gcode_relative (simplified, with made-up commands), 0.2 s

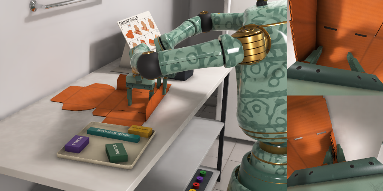R 496 -21 35, 1 2 -100, -99 -15 -2, 12. L 536 105 15, 0 -1 -100, 99 13 0, 80. Base. Camera -157 1545 632, 40 -85 -34, -90 -43 1

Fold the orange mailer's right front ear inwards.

T1 G91 G1 X-0.4 Y-0.7 Z0.0 A0.0 B0.0 C0.0 S9.4
T2 G91 G1 X0.3 Y-0.5 Z6.7 A0.0 B0.0 C0.0 S80.1
